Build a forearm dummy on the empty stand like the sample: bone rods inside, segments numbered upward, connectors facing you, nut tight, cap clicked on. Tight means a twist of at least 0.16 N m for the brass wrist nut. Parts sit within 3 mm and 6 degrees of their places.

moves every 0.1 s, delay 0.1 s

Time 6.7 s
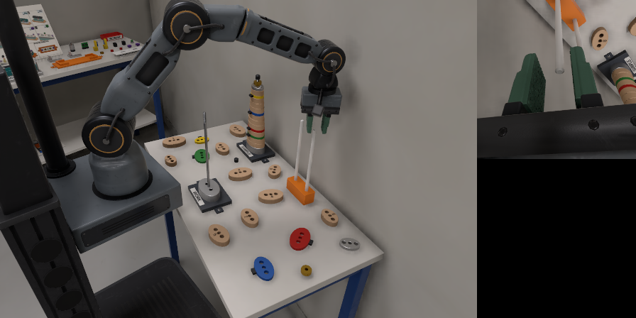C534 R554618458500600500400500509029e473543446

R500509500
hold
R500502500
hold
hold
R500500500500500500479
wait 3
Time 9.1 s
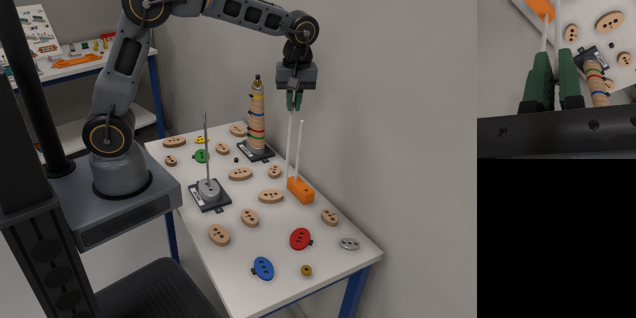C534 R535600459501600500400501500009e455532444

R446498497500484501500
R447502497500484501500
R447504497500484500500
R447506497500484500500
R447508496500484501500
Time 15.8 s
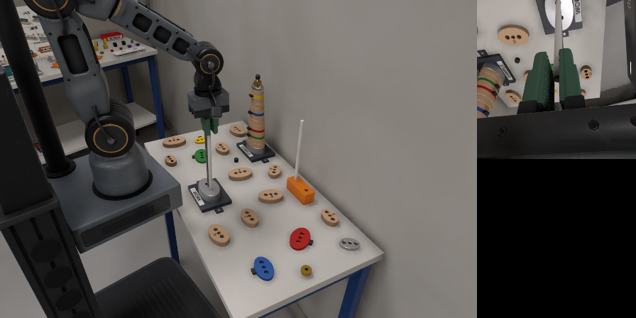C534 R482618458500600500410500457009e412526435

R500500501
R499500503500500500497
R498500504
R497500505
R498500504
hold
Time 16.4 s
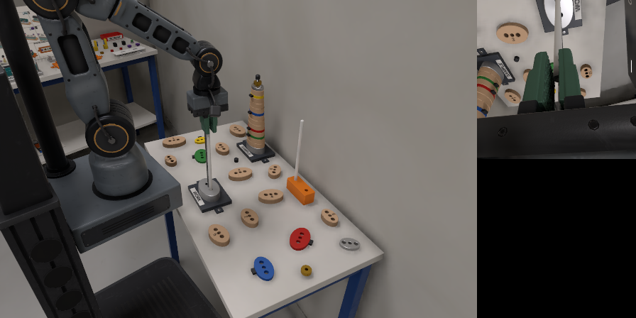C534 R481617460500600500410500457009e412526435

hold
hold
hold
hold
R500500500500500500505
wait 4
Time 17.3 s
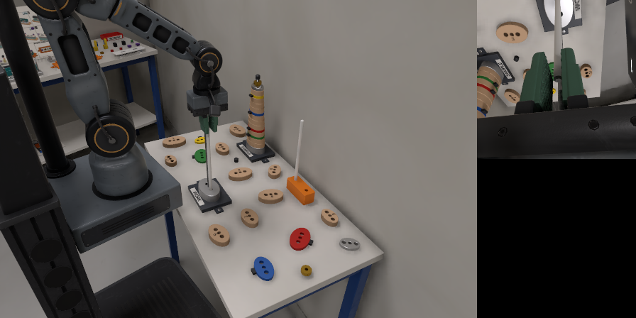C534 R481618460500600500410500457014e412526435

hold
R500499500
R500496500
R500494500
R500492500
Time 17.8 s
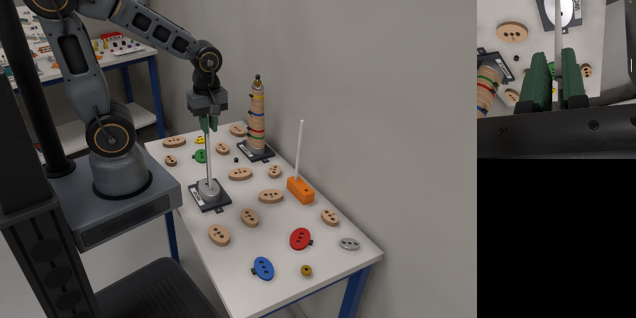C534 R481617460500600500410500457014e411526435

R500491500
R500491500
R500494500
hold
hold
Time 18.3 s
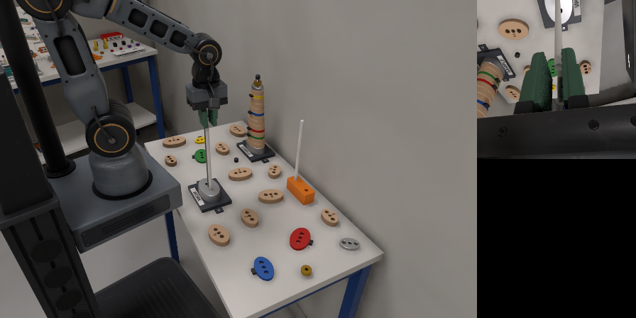C534 R481613460500600500410500457014e409526434

hold
R505491497500500500514
R512481494
R525474493
R536474496
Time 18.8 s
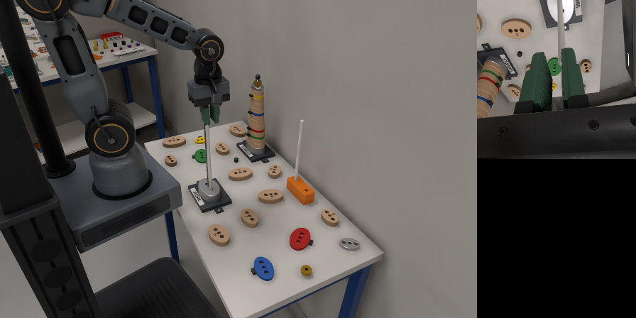C534 R484609459500600500410500457014e409526434

R545480505
R548488513
R550496519
R550502520
R550507520
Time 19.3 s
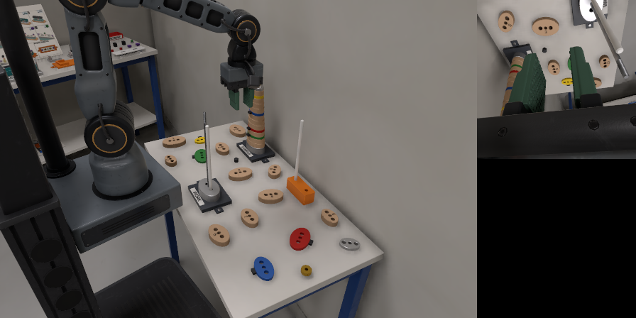C534 R506600463499600500410499457028e428525440

R550511520
R549514519
R548515518
R547517517
R543518516
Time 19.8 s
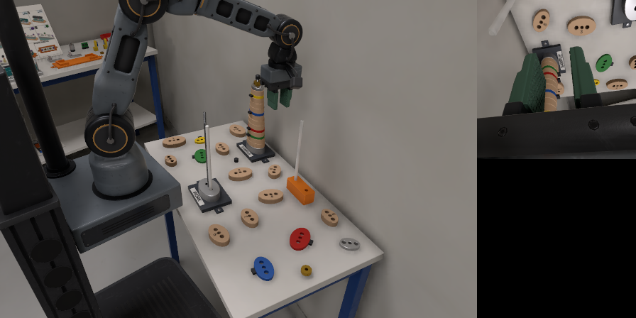C534 R532606472499600500410499457028e454532448

R532517512
R521514508
R510508504
R504503501
hold
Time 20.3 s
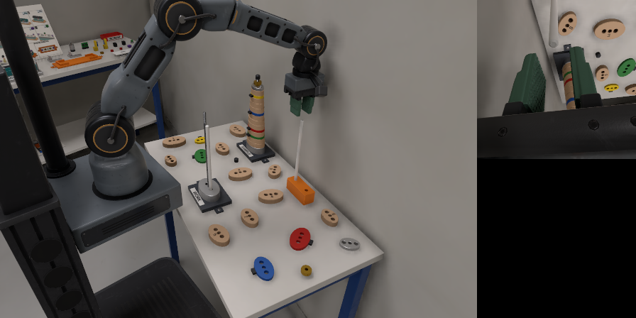C534 R547613478499600500410499457028e468541453

R500500500
R500501500
R499506501
R499511501
R499513500
R499513500
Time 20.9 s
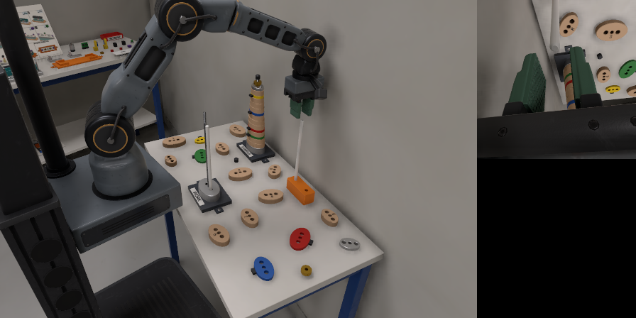C534 R547616478500600500410500457028e469541453

R500511500
R500508500
R500505500
hold
R500500500
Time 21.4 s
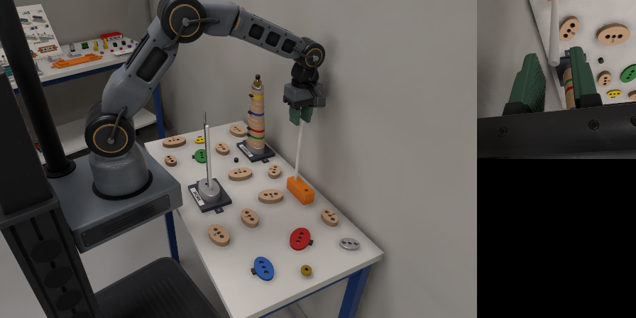C534 R546621478500600500410500457028e470542453

hold
R500499500500499500480
hold
R500500500500500500500
hold
hold
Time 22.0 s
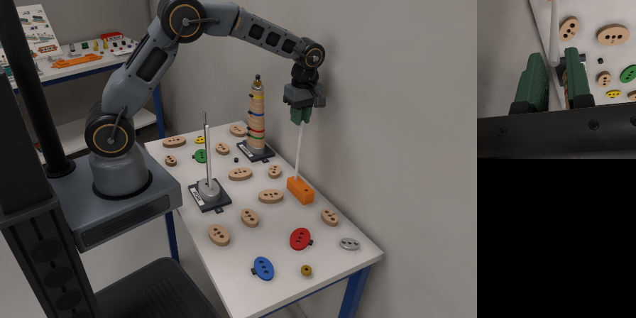C534 R546621478500600500410500456016e470542454

hold
R500498500
R500490500
R500480500500500500497
R499474500
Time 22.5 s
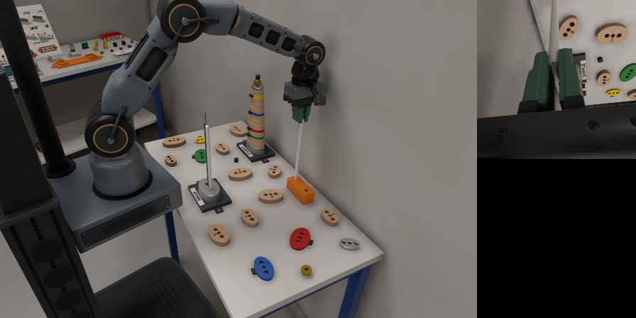C534 R546618478500600500410500456009e470542453

R496473500
R484472499
R471472498
R458475498
R452480499
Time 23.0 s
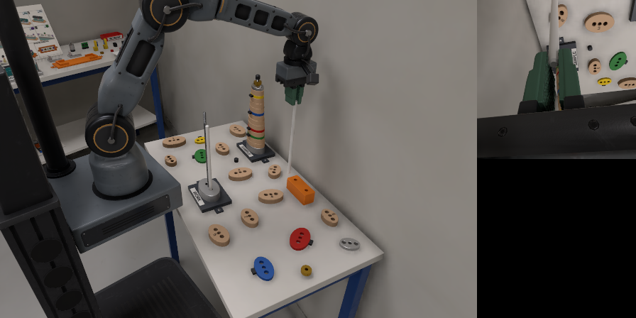C534 R538604477500600500410500456009e461536451

R448484499
R446487499
R445492500
R445496501
R445501500
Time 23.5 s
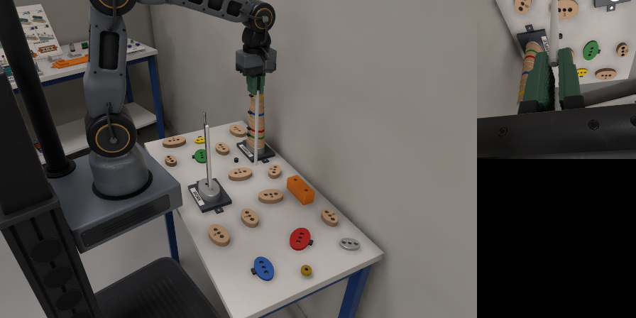C534 R511597477501600500410500456009e437526445

R445505500
R445508499
R447511499
R451516499
R459520499
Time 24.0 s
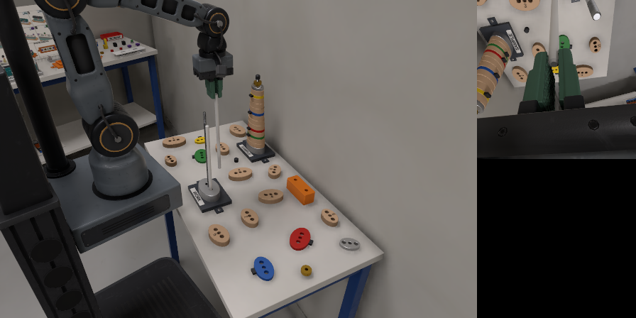C534 R482600477501600500410500456009e415525434

R474521499
R488518500
R496511500
R499504500
hold
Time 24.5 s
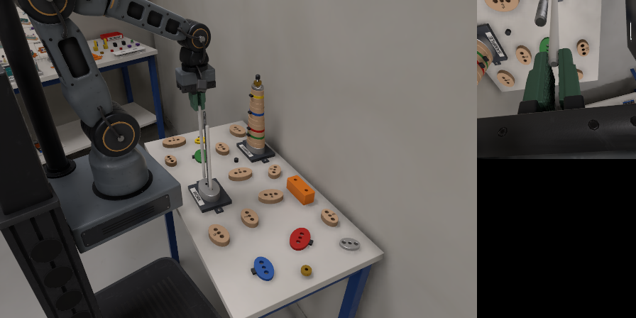C534 R473608477500600500410500456009e410526429

hold
R503501496
R505502491
R506504490
R505505492
